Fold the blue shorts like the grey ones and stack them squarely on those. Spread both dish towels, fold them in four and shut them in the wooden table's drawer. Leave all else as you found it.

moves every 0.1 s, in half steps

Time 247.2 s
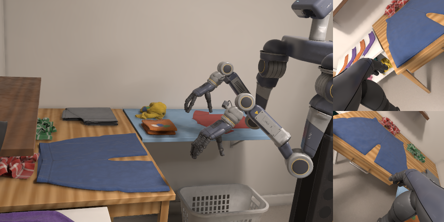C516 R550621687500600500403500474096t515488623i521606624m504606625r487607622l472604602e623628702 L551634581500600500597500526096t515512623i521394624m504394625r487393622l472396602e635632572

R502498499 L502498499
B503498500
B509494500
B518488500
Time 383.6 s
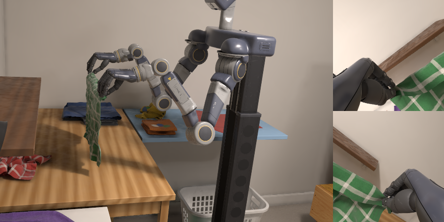C516 R418587686446583484421444475000t515541625i520552626m502550626r487546622l472549609e504623724 L448587590447583483579556524000t515464625i521450625m502450625r487453622l473451609e544620598

hold
hold
hold
R502498501
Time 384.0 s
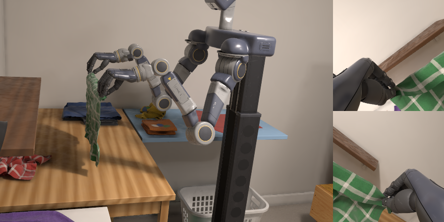C516 R418587686446583484421444475000t515541625i520552626m502550626r487546622l472549609e504623724 L448587590446583483579556524000t515464625i521450625m502450625r487453622l473451609e544620597

hold
hold
hold
hold
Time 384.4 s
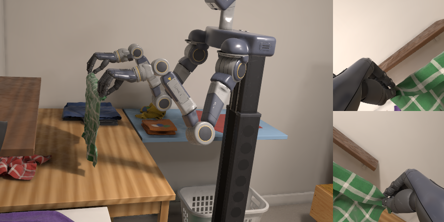C516 R418587686446583484421444475000t515541625i520552626m502550626r487546622l472549609e504623724 L448587590446583483579556524000t515464625i521450625m502450625r487453622l473451609e544620598

hold
hold
hold
hold
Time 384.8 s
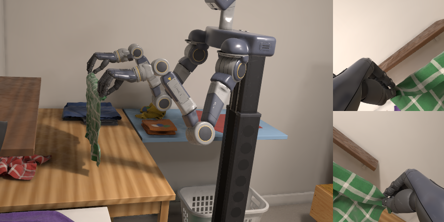C516 R418587686446583484421444475000t515541625i520552626m502550626r487546622l472549609e504623724 L448587590446583483579556524000t515464625i521450625m502450625r487453622l473451609e544620598

hold
hold
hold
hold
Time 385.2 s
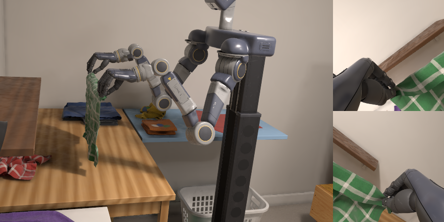C516 R418587686446583484421444475000t515541625i520552626m502550626r487546622l472549609e504623724 L448587590446583483579556524000t515464625i521450625m502450625r487453622l473451609e544620598

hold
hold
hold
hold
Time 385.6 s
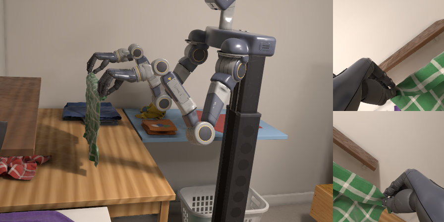C516 R418587686446583484421444475000t515541625i520552626m502550626r487546622l472549609e504623724 L448587590446583483579556524000t515464625i521450625m502450625r487453622l473451609e544620598

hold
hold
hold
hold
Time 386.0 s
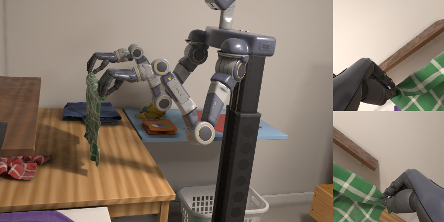C516 R418587686446583484421444475000t515541625i520552626m502550626r487546622l472549609e504623724 L448587590446583483579556524000t515464625i521450625m502450625r487453622l473451609e544620598

R478504496 L480504495
R456508489 L455508487
R446510485 L446510484e478482487
R446510485 L446510485e478482487
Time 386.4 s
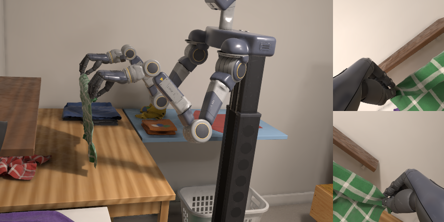C516 R408589684447583484421444475000t515541625i520552626m502550626r487546622l472549609e501620723 L438589587447583483579556524000t515464625i521450625m502450625r487453622l473451609e541618596

R449510487 L451510486e477482492
R451508486 L451508486
R451508486i498478490 L451508486
R449510487 L450508484
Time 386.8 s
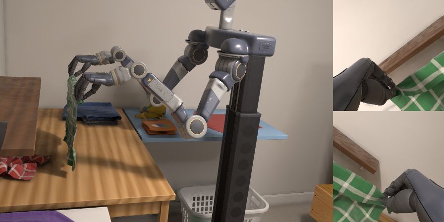C516 R396591680447583484421444475000t515541625i522552626m502550626r487546622l472549609e496617722 L426591583447583483579556524000t515464625i521450625m502450625r487453622l473451609e536614594

R449510487i498478490 L448510485
R453510488 L453512486
R478520496499500498500t504537481 L478520494500500500500
R503532503 L502530501501498498500
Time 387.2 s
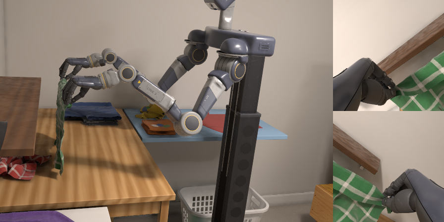C516 R388596678448584484420445475000t515541625i521553626m502549626r487546622l472549609e492613721 L418596581447584484580555525000t515464625i521450625m502450625r487453622l473451609e532610594

R514536507501500498500 L516536504501498496500
R516536506501500496500 L516536506501500496500
R521534507501500496500 L522536506501500496500
R527536509502500493500 L529536509502500493500
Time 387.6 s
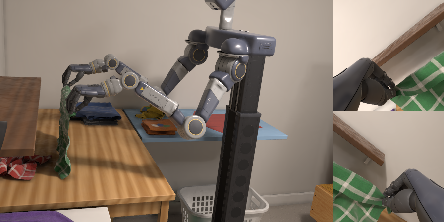C516 R392604680450585484419448474000t515541625i521553626m502549626r487546622l472549609e496617722 L423604582451586484582552525000t515464625i521450625m502450625r487453622l473451609e535615597

R534534511502500493500 L532534510502500493500
R534534511502500493500 L534532511502500493500
R534534511502500493500 L534532511502500493500
R532534512502500493500 L534534510502500493500e526516505
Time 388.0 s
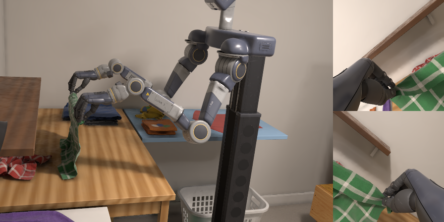C516 R400612682455588486416453473000t515541625i521553626m502549626r487546622l472549609e503622724 L430612584455588486584547527000t515464625i521450625m502450625r487453622l473451609e541619599

R532534512502500491500 L532536510502500493500
R532534510502500491500 L532534510502500493500
R532534510502502493500 L532532512502500491500
R534534511502500493500 L534534511502500491500
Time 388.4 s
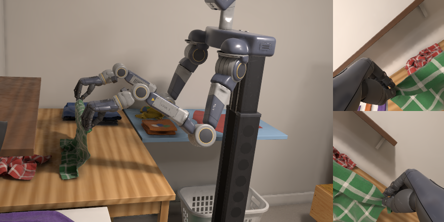C516 R406619684459591488413458473000t515541625i521553626m502549626r487546622l472549609e509625725 L436619586460591487586542527000t515464625i521450625m502450625r487453622l473451609e547623602

R536530511502500493500 L536532511502500493500
R535528513502500491500 L536528511502500493500
R536528511504500491500 L536526511502500491500
R532526512504500491500 L534526510502500491500
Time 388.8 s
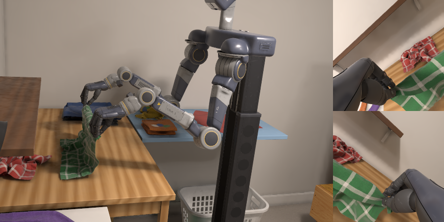C516 R414627686466593490411464472000t515541625i521553626m502550626r487546622l472549609e515628727 L445627589466593489589536528000t515464625i521450625m502450625r487453622l473451609e553627606

R521516507 L521516507
hold
hold
L500498500501500498500
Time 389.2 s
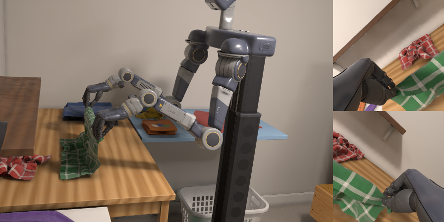C516 R416628687467594490410466472000t515541625i521553626m502550626r487546622l472549609e517629727 L446628590467594490590535528000t515464625i521450625m502450625r487453622l473451609e555628607

hold
R502498501 L502498501
hold
hold
L502498501
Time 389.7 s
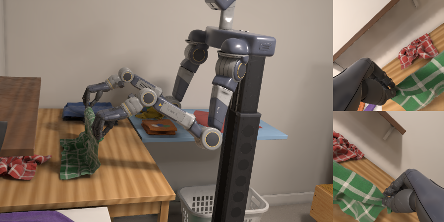C516 R416628687467594490410466472000t515541625i521553626m502550626r487546622l472549609e517629727 L446628590468594490590534528000t515464625i521450625m502450625r487453622l473451609e554628607

hold
R502498501 L502498501
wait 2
R502500501
R509506504499500498500 L511506503
R525518508501500496500 L525518508501500496500
R535526513502500493500 L534524511502500491500
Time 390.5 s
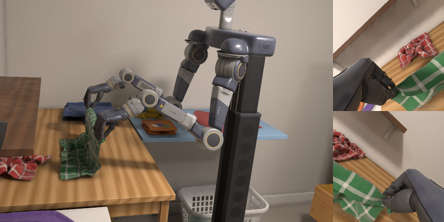C516 R417629687468594490410467472000t515541625i521553626m502550626r487546622l472549609e519630728 L448629590468594490590533528000t515464625i521450625m502450625r487453622l473451609e556629609

R537528513504500491500 L537526513502500491500
R537528513504500491500 L536528511504500491500
R536528511502500491500 L536528511504500491500
R536530511502500491500 L536530511502500491500
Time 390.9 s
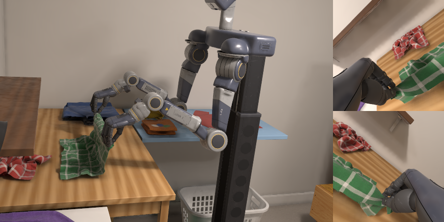C516 R426637690475597492408474471000t515542625i521553626m502550626r487546622l472549609e525632730 L457637593476597493592525529000t515464625i521450625m502450625r487453622l473451609e561631614

R536528511504500491500 L536530511502500491500
R537528513504500491500 L537528513504500491500
R539526512503500489500 L539526512503500489500
R539526512503500489500 L540526512503500489500
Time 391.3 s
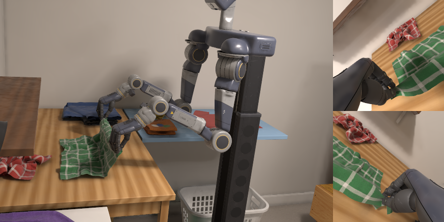C516 R434643693481598494406481471000t515542625i521553626m502550626r487546622l472549609e532633731 L464642595482598494594519529000t515464625i521450625m502450625r487453622l473451609e566633620

R539526512503500489500 L540526512503500489500
R541528514503500489500 L540526512503500489500
R541528514503500489500 L539526512503500489500
R540526512503500489500 L540528512503500489500
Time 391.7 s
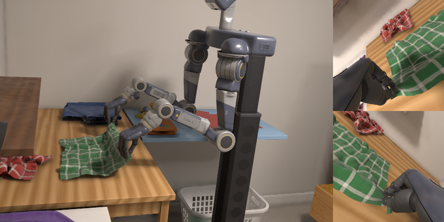C516 R443649695490599497405489470000t515542625i521553627m502550626r487546622l472549609e538634732 L473649598490599497595511530000t515464625i521450625m502450626r487453622l473451609e571634626

R539526512503500489500 L540528512503500489500
R534526511504500491500 L536524511504500491500
R527522509502500493500 L527522509502500493500
R525518508501500496500 L522520506501500496500
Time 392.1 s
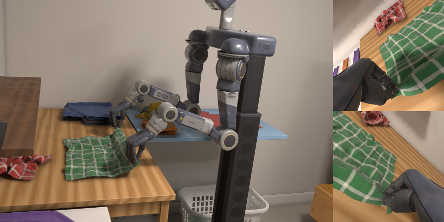C516 R451655698498600499405498470000t515542625i521553627m502550626r487546622l472549609e544634734 L481655601498600499595502530000t515464625i521450625m502450626r487453622l473451609e575634632

R523518508501500496500 L522518506501500496500
R516520506 L518518505
R509522502 L509520504
R504522501 L502522501
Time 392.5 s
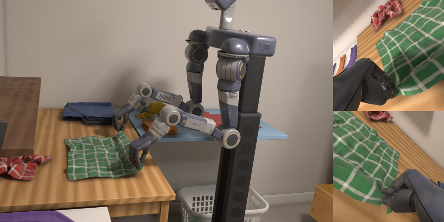C516 R455660699500600500404500470000t515542625i521553627m502550626r487546622l472549609e548634734 L485660602500600500595500530000t515464625i521450625m502450626r487453622l473451609e578634636

R502520499 L502522499
R500522500501500502500 L502522499
R501522502 L502522501499500502500
R502520501 L502522501
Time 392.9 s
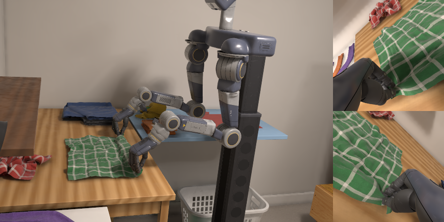C516 R454665699499600500405499470000t515542625i521553627m502550626r487546622l472549609e550634735 L485665602499600500595501530000t515464625i521450625m502450626r487453622l473451609e579633639

R502522501 L502520499
R502516499499500502500 L500516500
hold
R502504501 L502502501
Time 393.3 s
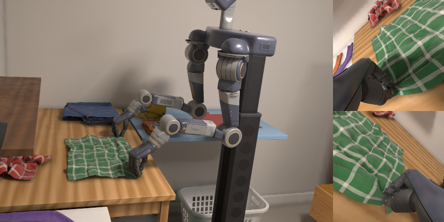C516 R455668699498600499405498470000t515542625i521553627m502550626r487546622l472549609e551633735 L485668602499600499595502530000t515464625i521450625m502450626r487453622l473451609e580633640

hold
hold
R507504502t504534483i498478490m503491495r500501500l500501500 L504502501t505464483i498518491m503509495r500499500l499499500
R509504502t502517492i499494497m502500498r500508501l498508502 L509502502t503480491i499505497m502500498r500492501l499494501
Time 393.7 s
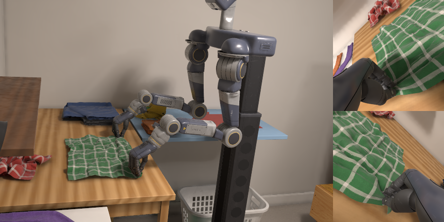C516 R455668699498600499405498470000t515542625i521554627m502550626r487547622l472550609e551633735 L485668602498600499595502530000t515463625i521449626m503449626r487452622l472451609e580633640

R511504503t500490499i500512499m501517500r499519501l498521502 L511502503t501506499i500484502m501483500r499480502l497479501
R511504503t500475500i500522499m501524500r498530501l500525500 L511502503t500521500i500476500m501474501r499474501l499472500
R511502503t500470500i500521498m501521500r500523500l501518499 L509500504t500525501i500478500m501478500r501482499l501478499
R511500503t500476500i500518499m502517500r502511499l501508499 L509500504t499517500i500479497m501486499r502493498
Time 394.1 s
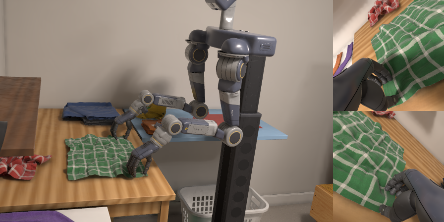C516 R457668700498600499405498470039t515521624i521575625m504574625r486576623l471575610e553633736 L487668602499600499595502530040t515481625i521427626m504425626r487427623l471423610e581633642

R509500504t500483499i500506500m501507500r502504499l501506499 L509500504i500490499m500492499r501494499l502495499
R509500504i500500501m500502500 L509500504t500504500i500498500m500498500
R511500503i500498500 L509500504t500503500m500501500
R511500503t500500501i500499500r500498500l501499500 L511500503
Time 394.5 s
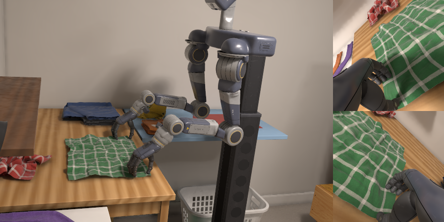C516 R459669700498600499405498470053t515510623i521578625m504578625r488578622l472580609e555633736 L489668603499600499595501530048t515485624i521422625m504422625r488423622l473420609e582632644

R509500504t500513500i500496499m500498499r500495500l500496500 L511500503e503496518
R509500502t501523498i500492499m500495499 L509500502
R509500502t501526496i500489498m500494499l500497500 L509500502t501501500
R509500502t501515497m500494499r500496500l500496500 L509500504
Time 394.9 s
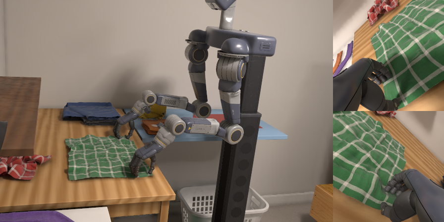C516 R460669701498600499405498470022t516533621i521568624m504573624r488573622l472575609e557632736 L491668603499600499595501530048t515485624i521422625m504422625r488423622l473420609e583632647

R509500504t500504500i500496500m500495500r500494500l500494500 L509500504t501500500
R509498504t499481504i500510502m500506502r500505500l500505500 L509500504
R509498504m500507502 L511500503
R509496502t499485502m500506501 L509496502
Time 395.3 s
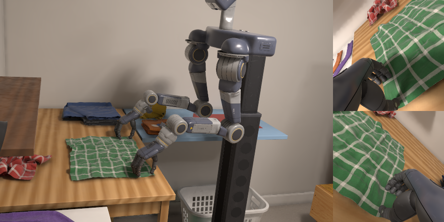C516 R462668701498600499405498470040t516521624i521576626m504576626r488576622l472578609e559632737 L493668604499600499595501530047t516485624i521422625m504422625r488423622l473420609e584631649

R507482502t499491500 L506480500t499500500
R504464501t499494500 L502464501
R502456499t500499500 L500456500t499499500
R502456499t500501500 L502456499
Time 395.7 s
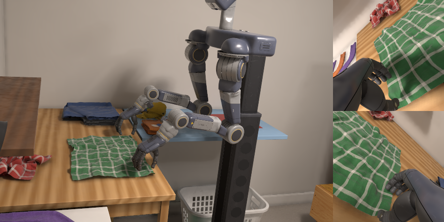C516 R463661701498600499405498470048t515515624i521577626m504577626r488577622l472579609e558632737 L493661604499600499595502530047t515484624i521422625m504422625r488423622l473420609e583631648

R500456500 L502456499
R500458500 L501458502
R502474499t500501500 L501474502
hold
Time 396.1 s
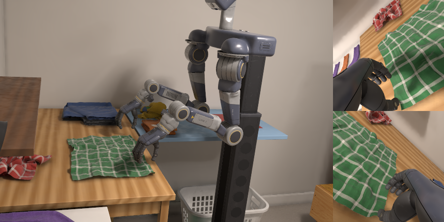C516 R462654701498600499405498470046t515516624i521577626m504577626r488577622l472579609e555633736 L493654604499600499595501530047t515484624i521422625m504422625r488423622l473420609e582632644

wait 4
L502500499
hold
hold
hold
B499506494
B499517484
